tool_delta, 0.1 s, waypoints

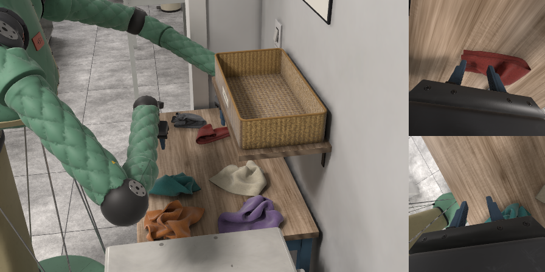R -207 970 1546, 4 93 38, 99 1 -13, 43. L 70 1031 1819, 0 100 -4, -90 -1 -44, 48. Base. Camera 1871, -2 52 86, 100 3 0

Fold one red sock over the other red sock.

R500500500500499501500 L495479519499500501500 B500499501
